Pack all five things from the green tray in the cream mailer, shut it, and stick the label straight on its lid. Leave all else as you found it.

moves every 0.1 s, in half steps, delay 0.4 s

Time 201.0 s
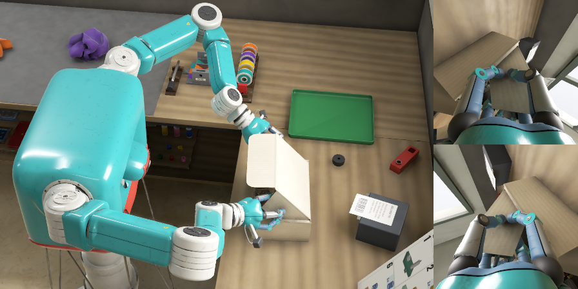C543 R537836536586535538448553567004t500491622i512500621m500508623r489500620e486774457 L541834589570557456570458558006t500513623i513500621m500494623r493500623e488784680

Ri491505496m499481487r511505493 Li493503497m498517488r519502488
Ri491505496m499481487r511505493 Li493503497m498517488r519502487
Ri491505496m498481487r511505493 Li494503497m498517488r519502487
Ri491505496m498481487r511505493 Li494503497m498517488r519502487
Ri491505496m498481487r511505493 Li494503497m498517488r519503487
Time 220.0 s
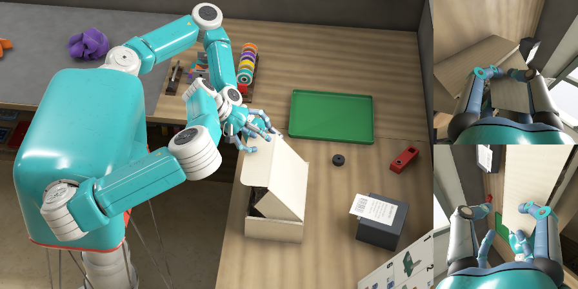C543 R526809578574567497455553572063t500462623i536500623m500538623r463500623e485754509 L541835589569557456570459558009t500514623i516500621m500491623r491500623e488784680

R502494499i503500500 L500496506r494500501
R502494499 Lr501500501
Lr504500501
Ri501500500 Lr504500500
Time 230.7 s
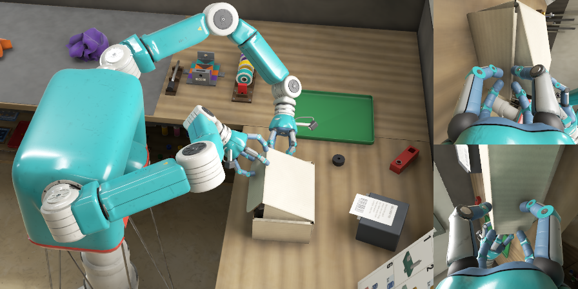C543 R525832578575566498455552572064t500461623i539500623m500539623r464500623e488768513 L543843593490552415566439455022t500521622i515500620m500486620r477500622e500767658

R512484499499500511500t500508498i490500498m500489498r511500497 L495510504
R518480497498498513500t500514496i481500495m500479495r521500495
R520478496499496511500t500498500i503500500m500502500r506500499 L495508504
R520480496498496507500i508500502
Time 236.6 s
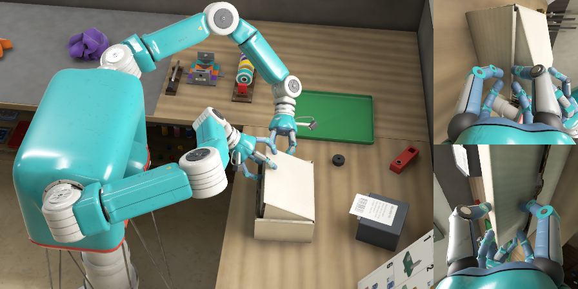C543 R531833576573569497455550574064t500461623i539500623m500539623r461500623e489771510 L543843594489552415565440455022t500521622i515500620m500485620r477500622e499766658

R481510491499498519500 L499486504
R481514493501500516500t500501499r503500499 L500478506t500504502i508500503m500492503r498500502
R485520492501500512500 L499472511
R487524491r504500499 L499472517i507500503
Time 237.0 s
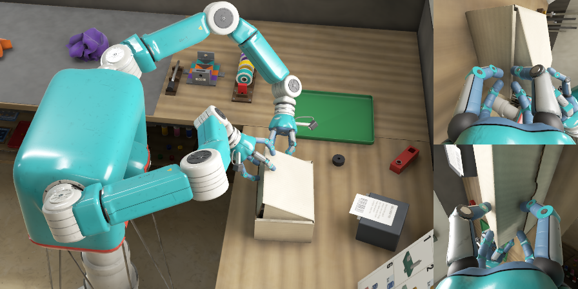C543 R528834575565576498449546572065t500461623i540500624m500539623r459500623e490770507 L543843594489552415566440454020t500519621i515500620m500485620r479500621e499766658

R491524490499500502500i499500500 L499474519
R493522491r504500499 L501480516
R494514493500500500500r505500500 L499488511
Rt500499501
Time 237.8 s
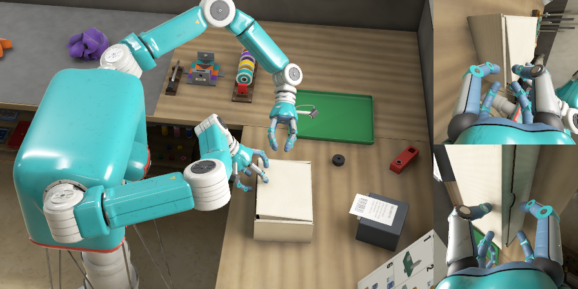C543 R524841572558581499444541572064t500462623i539500624m500539623r460500623e491774504 L543836599489552415566440455032t500523623i522500623m500478623r478500623e497761661

hold
R498502501 Lt500506500i507500500m500494500r494500500
R498510499499500498500r506500499 Lt500509500i510500500m500491500r491500500
R497516497499498498500 Li509500500
R496516499
R498514499 L501494498501498498500
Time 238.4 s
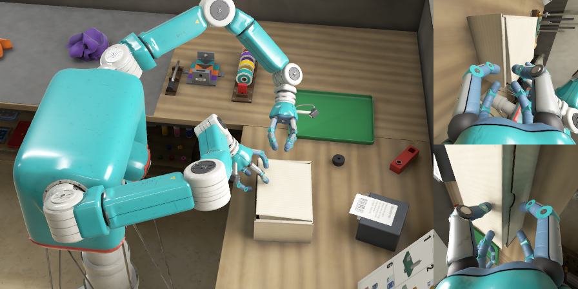C543 R524841572558581499445541572065t500461623i539500624m500539623r461500623e491774504 L543835598489552415566440455032t500523623i522500623m500477623r477500623e496761661

R498512501 L512486492506498492500
Rr503500500 L523478485512496484500
R498504499 L533478472516496477500
R498498499 L538480460519494472500
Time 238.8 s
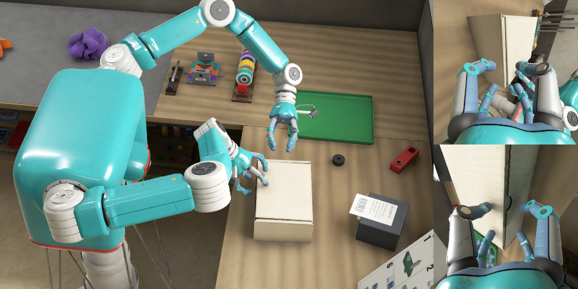C543 R524844572559581499444542572065t500461623i539500624m500539623r463500623e492776504 L543835598489552415566440454048t500531623i531500623m500470623r470500623e497761661

R497476497r503500500 L540484451520494469500
R499454490498496501500r503500500 L539486449520494467500
R506440471501488498500r499500500 L537488448520494467500
R511446453503478495500r497500500 L534490446520494469500
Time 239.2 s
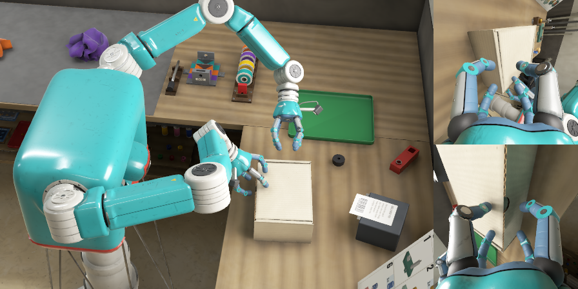C543 R524845572560580499445542572065t500461623i539500624m500539623r462500623e492777504 L550832594499561420559436451050t500532623i532500623m500469623r469500623e496754656

R517458437504470491500 L536492444522494469500
R522470431504466491500e492474394 L536494446522494469500
R521476429502464491500 L537498448520494469500e506488427
R519476430502464491500 L537498448520494467500e505494424
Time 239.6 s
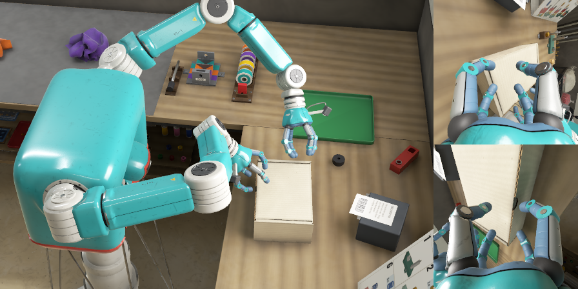C543 R525837568560580503441542569065t500461623i539500624m500539623r464500623e492770495 L558830583518570431545432443050t500532623i532500623m500469623r469500623e497749645

R521476427504464491500 L534502446520494467500e503500422
R521476427504464491500 L536500446520494467500
R521476429504464491500 L536504446520494469500
R522478431504464491500 L537504448520494469500
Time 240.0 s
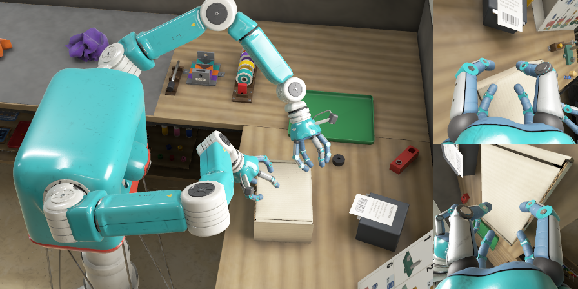C543 R529831554562576520428545553065t500461623i539500624m500539623r462500623e489765472 L567830572537573443533432434050t500532623i532500623m500469623r469500623e499746630

R522478431504464491500 L538508450520494469500e500532427
R519478436502468493500 L535510457518494470500
R514482454502476493500 L527514469514494477500
R511486472501484496500 L519510480510496485500
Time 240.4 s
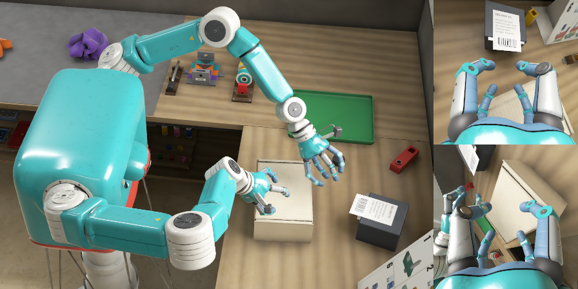C543 R534826539559571539419549533065t500461623i539500624m500539623r462500623e480764451 L576831561556570456520437425050t500532623i532500623m500469623r469500623e499749613

R504492486499492498500 Le505518494
L501498498501500498500
hold
R496498501
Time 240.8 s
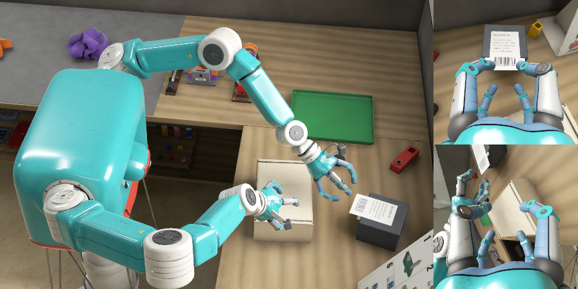C543 R538823527553567552416552517065t500461623i539500624m500539623r462500623e472759443 L583834553571563467513444418050t500532623i532500623m500469623r469500623e499756602

Rt500506499i493500499m500495500r505500500 L499500498
Rt500512499i488500499m500488500r511500500 L508512498
Rt500512500i489500500 L516524497499500498500
Rt500506499i491500498m500491498r509500498 L521524494499498498500e512542497
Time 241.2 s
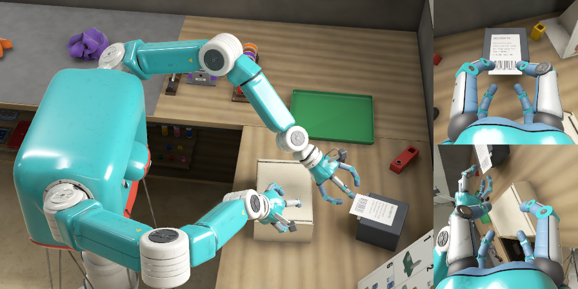C543 R539822526552567553416553515065t500461623i539500624m500539623r462500623e472758443 L584834552572562469512445417050t500532623i532500623m500469623r469500623e500757603

Rt500500501i499500500m500499500r501500500 L523518493e509540493
Rt500505499i493500498m500493498r507500498 L521508492e501530483
Rt500517493i478500490m500478491r522500491 L514502492e498522480
Rt500501500i500500501m500500501r500500501 L509498493
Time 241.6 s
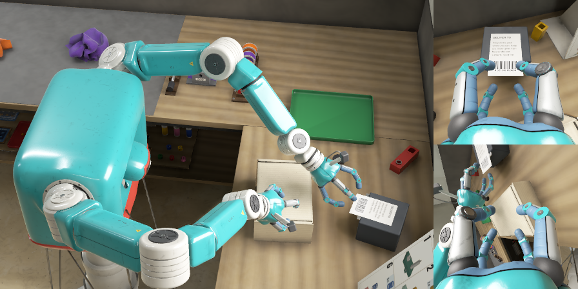C543 R538822526552567553416553515044t500472623i529500623m500529623r471500623e472759443 L587838551572562469512445418050t500532623i532500623m500469623r469500623e501763602

Rm500504502r496500502 L501498498
Rt500491504m500511505
Rr494500502
Lt500495500i495500500m500504500r505500500
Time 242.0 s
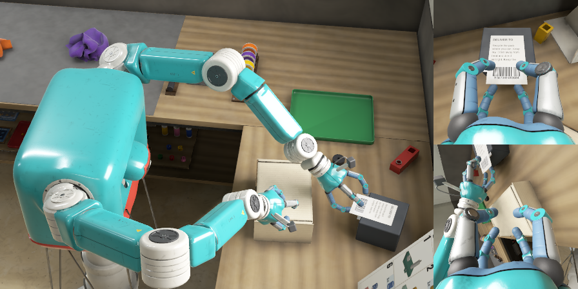C543 R538822526552567553416553515023t500481620i517500619m500517619r483500619e472759443 L591841550572562469512444418050t500532623i532500623m500469623r469500623e501768598

L498496499500502500500
L499496498t500495500i495500500m500504500r505500500
Lt500495500i495500500m500504500r506500500
Lt500495500i495500500m500504500r505500500
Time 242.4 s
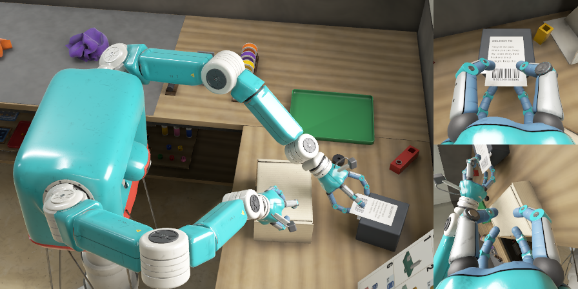C543 R538822526552567553416553515039t500473623i526500623m500526623r474500623e472759443 L591840550573561469512444418050t500532623i532500623m500469623r469500623e501768598

Lt500495500i495500500m500504500r506500500
Lt500495500i495500500m500504500r506500500
Lt500495500i495500500m500504500r506500500
Lt500495500i495500500m500504500r506500500
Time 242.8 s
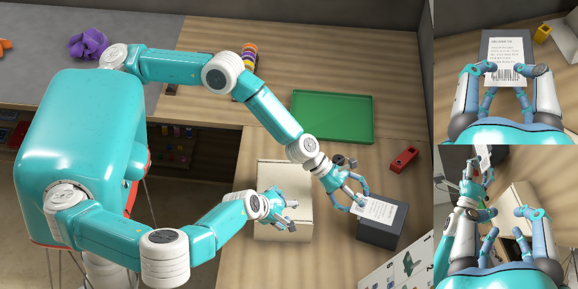C543 R538822526552567553416553515039t500473623i527500623m500526623r474500623e472759443 L591840549572561468511444418039t500525623i526500623m500473623r475500623e501768598

Lt500495500i495500500m500504500r506500500
Lt500495500i495500500m500504500r506500500
Lt500495500i495500500m500504500r506500499
Lt500495500i495500500m500504500r506500499
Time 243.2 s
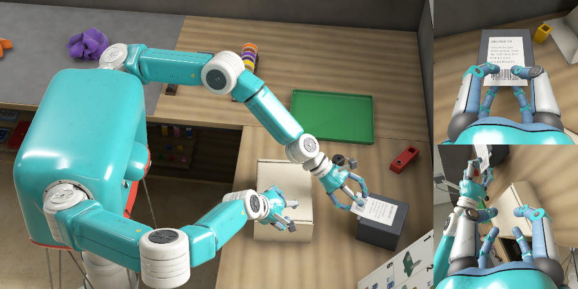C543 R538822526552567553416553515039t500473623i527500623m500526623r474500623e472759443 L591840549572561468511444418028t500519623i521500623m500478623r481500624e501768598

Lt500495500i495500500m500504500r506500500
Lt500495500i494500500m500505500r505500500
Lt500495500i494500500m500505500r505500500
L498492501t500495500i494500500m500505500r506500500
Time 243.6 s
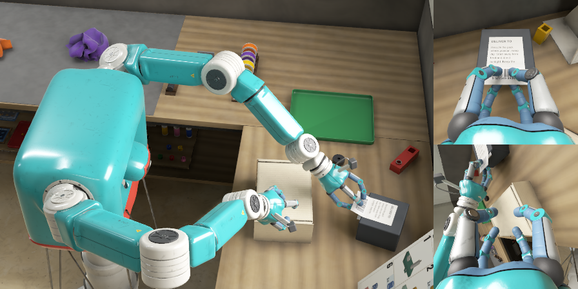C543 R538822526552567553416553515039t500473623i527500623m500526623r474500623e472759443 L591840549572561468511444418018t500513623i515500623m500482623r487500623e501768598

L502484499t500500499i494500499m500505500r501500499
L506474498t500501499i493500499m500505500
L509466495i498500499m500505500
L510458493m500505500e511500532
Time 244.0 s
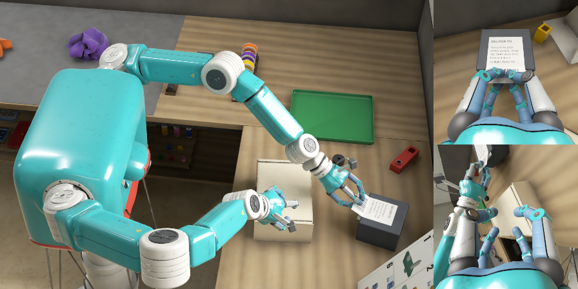C543 R538822526552567553416553515039t500473623i527500623m500526623r474500623e472759443 L591840549572561468511444418008t500508624i510500624m500487623r492500624e501768598

L510454493t500498499i494500497m500503498r504500498e515506539
L515450494t500493496i486500492m500510493r511500494e513510532
L516448491t500489494i481500489m500516489r518500490e507510519
L517440493t500488493i481500487m500516489r520500488
